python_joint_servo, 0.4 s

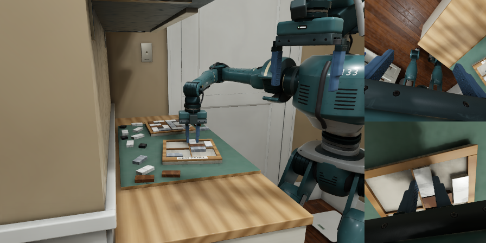R joints 66 96 -75 122 -92 81 -27, 317 -423 44, 0 0 -100, -80 59 0, 28. L joints 133 18 -111 72 -50 98 -131, 480 96 335, 0 0 -100, 0 -100 0, 110. Torso joints 353. Base. Camera 1024 361 398, -62 -74 -25, -77 64 -1
right.servo_j([1.158, 1.669, -1.307, 2.126, -1.613, 1.420, -0.469])
right.gripper.move(0.028)
left.servo_j([2.322, 0.317, -1.937, 1.251, -0.874, 1.716, -2.289])
left.gripper.move(0.110)
torso.move(0.353)
base.move(0.000, 0.000, 0.000)

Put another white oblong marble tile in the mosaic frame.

right.servo_j([1.157, 1.669, -1.307, 2.125, -1.613, 1.419, -0.469])
right.gripper.move(0.045)
